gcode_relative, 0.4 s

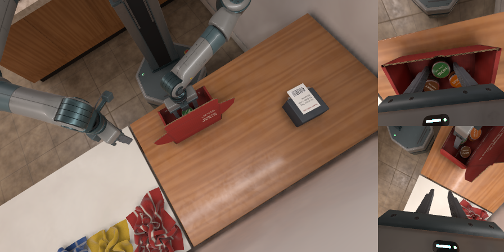R 657 -261 223, 0 0 -100, 89 45 0, 45. L 608 -12 18, 7 1 -100, -5 100 0, 79. Base. Camera 957 -9 922, -30 -3 -95, 41 90 -16

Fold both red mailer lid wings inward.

T1 G91 G1 X8.3 Y14.7 Z4.0 A0.0 B0.2 C-3.4 S45.1
T2 G91 G1 X-3.8 Y0.8 Z56.8 A0.1 B0.1 C-0.5 S78.9
